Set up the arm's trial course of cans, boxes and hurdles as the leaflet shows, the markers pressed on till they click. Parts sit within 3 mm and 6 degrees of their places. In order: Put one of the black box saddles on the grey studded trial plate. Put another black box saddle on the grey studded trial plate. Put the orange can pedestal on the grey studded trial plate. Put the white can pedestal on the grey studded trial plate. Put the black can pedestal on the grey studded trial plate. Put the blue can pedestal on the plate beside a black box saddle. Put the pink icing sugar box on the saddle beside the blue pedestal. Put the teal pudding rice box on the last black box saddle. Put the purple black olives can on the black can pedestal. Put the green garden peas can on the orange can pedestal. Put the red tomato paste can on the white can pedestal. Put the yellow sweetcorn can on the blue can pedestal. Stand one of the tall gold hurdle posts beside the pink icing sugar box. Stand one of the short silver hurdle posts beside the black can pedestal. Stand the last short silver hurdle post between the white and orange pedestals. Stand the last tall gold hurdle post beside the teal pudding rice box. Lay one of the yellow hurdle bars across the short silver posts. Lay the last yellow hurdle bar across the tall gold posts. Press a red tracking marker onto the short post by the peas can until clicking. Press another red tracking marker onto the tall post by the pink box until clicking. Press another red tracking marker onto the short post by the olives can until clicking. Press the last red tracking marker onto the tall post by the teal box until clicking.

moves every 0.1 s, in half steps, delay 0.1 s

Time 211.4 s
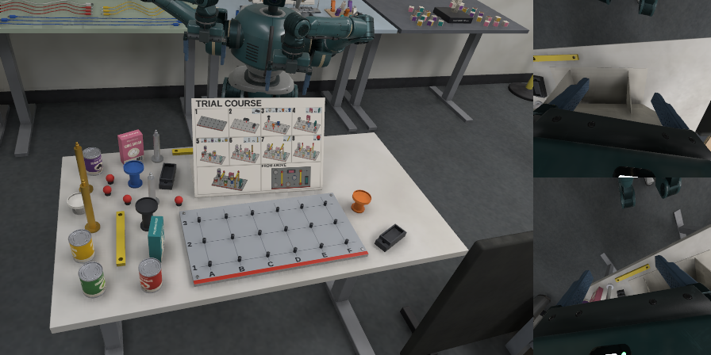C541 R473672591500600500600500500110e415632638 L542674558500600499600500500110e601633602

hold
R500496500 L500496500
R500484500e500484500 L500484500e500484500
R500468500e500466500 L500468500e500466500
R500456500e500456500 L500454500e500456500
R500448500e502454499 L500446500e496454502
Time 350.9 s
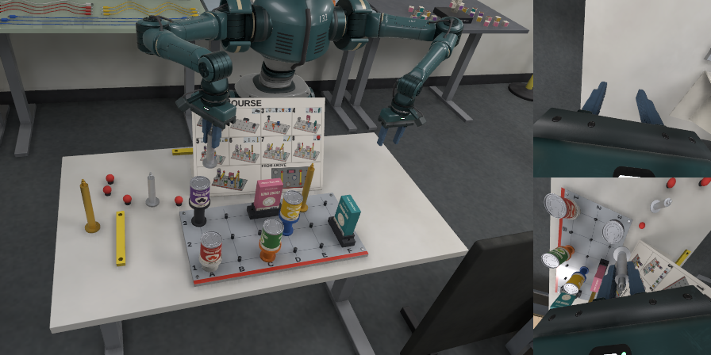C541 R492671472500600501423500564019e443628531 L633703541501600500405501469052e674626600

R553534481497508499500
R532558489
R519580494500504500500
R512596497
R506600500
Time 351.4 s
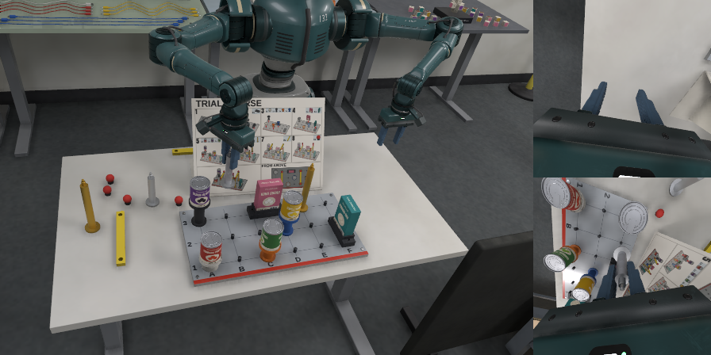C541 R503688468501600500427500569019e452634524 L633703541501600500405500469052e674626600

R502596499
R500588500e504526498
R500570500
R500548500
R500524500
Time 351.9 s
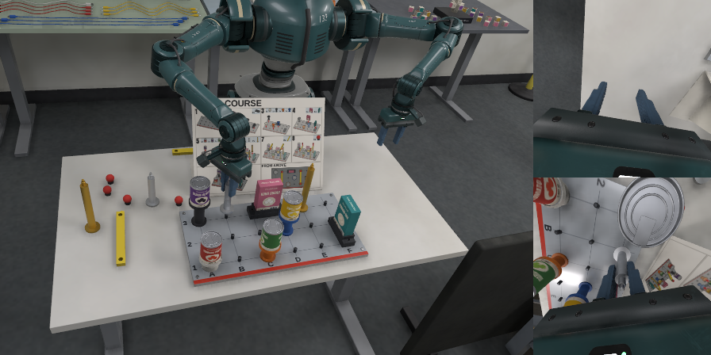C541 R503708468501600500427500569019e453640523 L633703541501600500405500469052e674626600

hold
hold
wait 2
R500502500
R500506500
R500510500
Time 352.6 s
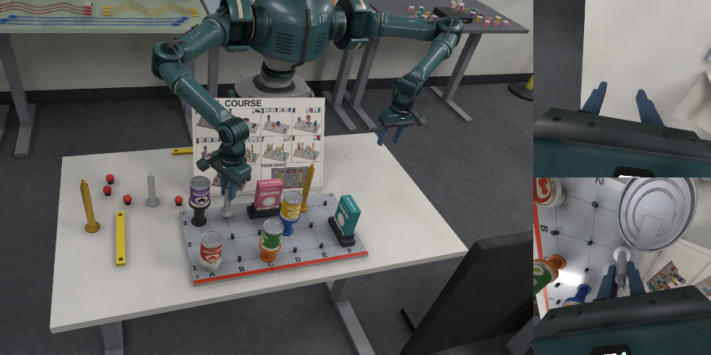C541 R503711468501600500427501569019e454642523 L633703541501600500405500469052e674626600

R500510500
R501510502
R500512500
R500512500
R500510500
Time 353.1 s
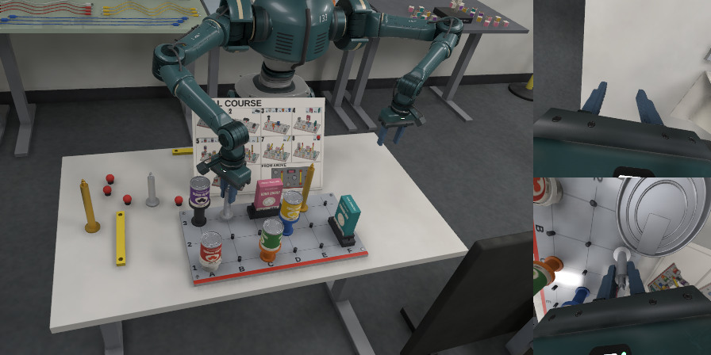C541 R503714468501600500427500569019e454643523 L633703541501600500405500469052e674626600

R500510500
R500510500
R500508500
hold
hold
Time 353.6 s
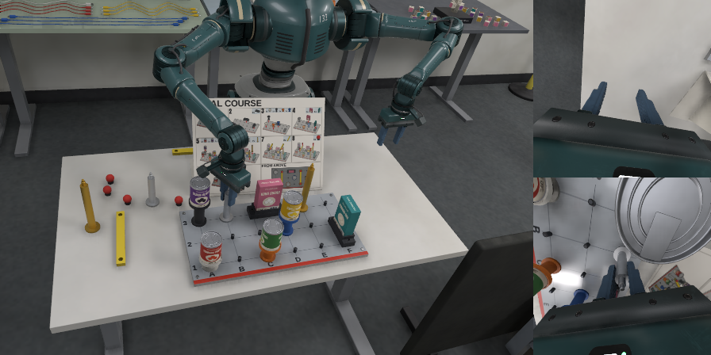C541 R503716468501600500427500569019e455644523 L633703541501600500405500469052e674626600

R498502501500500500513
R498496501
R500478500
R502452499
R500428500
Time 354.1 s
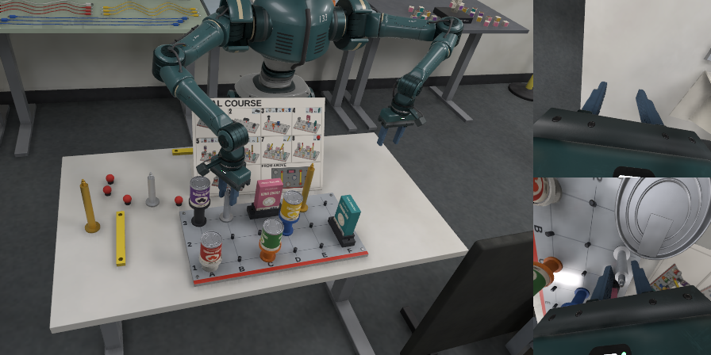C541 R503711468501600500427500569032e454642523 L633703541501600500405500469052e674626600

R496412500
R484408502499498503500
R466414507495496504508
R444438510490492508500
R424464514487490512500
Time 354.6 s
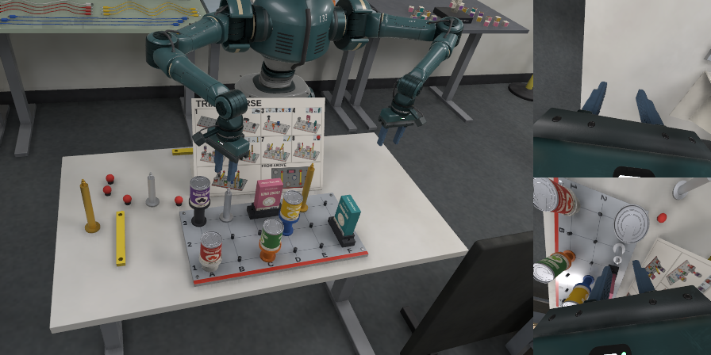C541 R496689469497600496425501566040e447634527 L633703541500600500405500469052e674626600

R408484518486488512500
R400496519484486513500
R395502519484486513500
R397508518484486513500
R400520519484488513500
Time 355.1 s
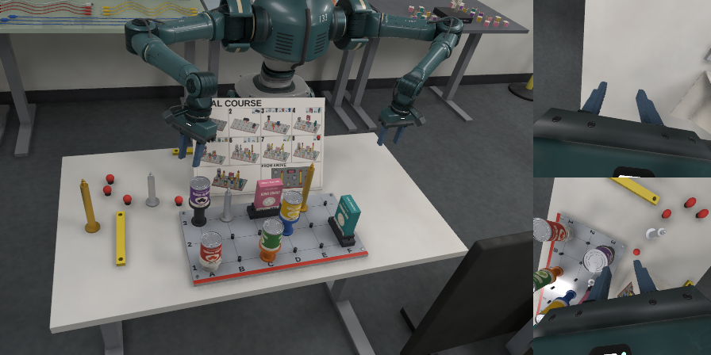C541 R472688474488597481418501557040e433634540 L633703541500600500405500469052e674626600

R404530518481488512500
R412536517482488509500
R424538514486490508500
R448540510492494506500
R474538504495496504500
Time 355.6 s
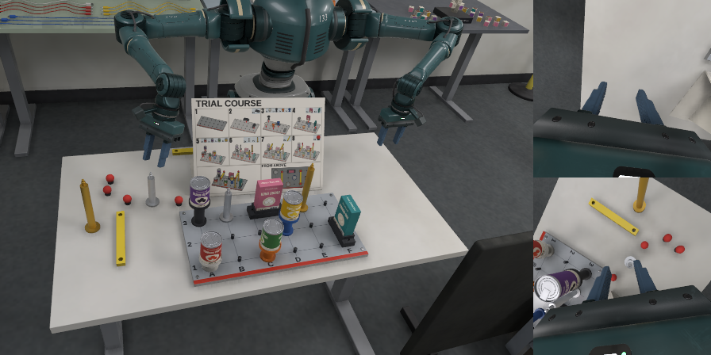C541 R448696478482592465413501549040e420637560 L633703541500600500405500469052e674626600

R490524502
hold
R500500500
hold
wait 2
R500518500
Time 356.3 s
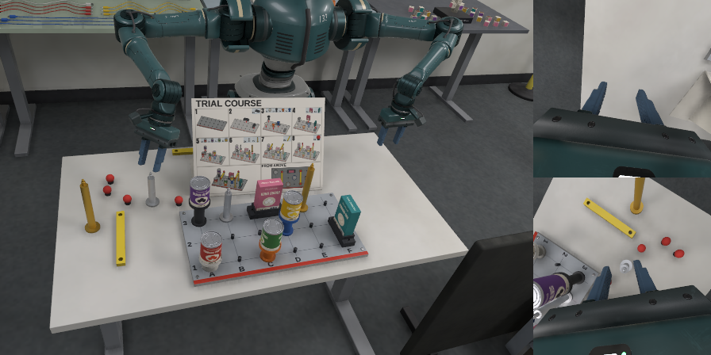C541 R446701479481591464412500548040e419638562 L633703541501600500405500469052e674626600

R500538500
R500558500
R500568500
R500564500
R500548500499500498460
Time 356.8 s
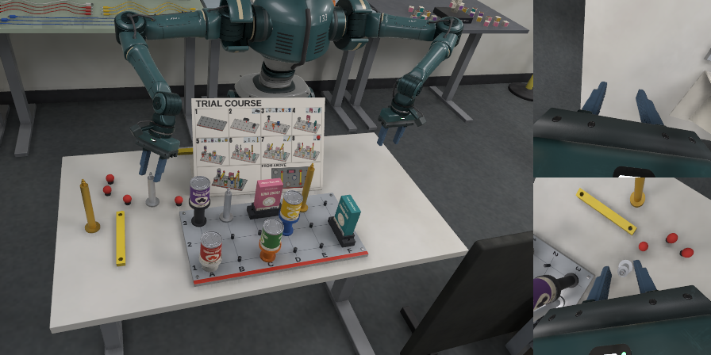C541 R447712478481591464412500548040e420639560 L633703541501600500405500469052e674626600

R500526500
R500508500
hold
hold
hold
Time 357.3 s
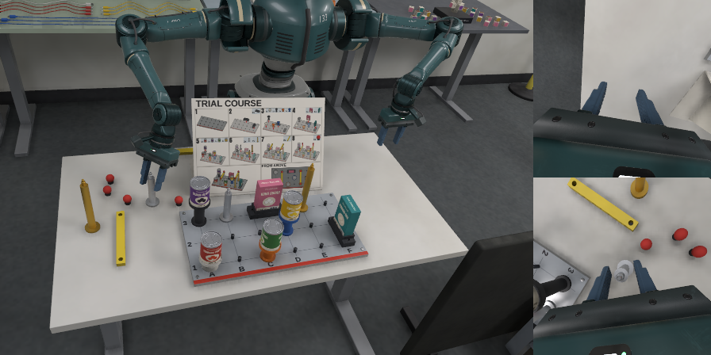C541 R447719478482591464412501548040e421640558 L633703541501600500405500469052e674626600

hold
R500500500
hold
hold
R501480497
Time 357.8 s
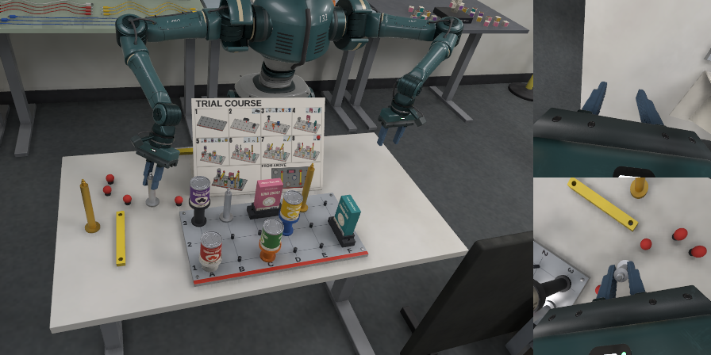C541 R446719478482591464412501548019e421640558 L633703541501600500405500469052e674626600

R502458495
R511446478500498500500
R519444458500496500500
R533448437500494500500e525490451 Le501500502
R542450422500494500500e536486435
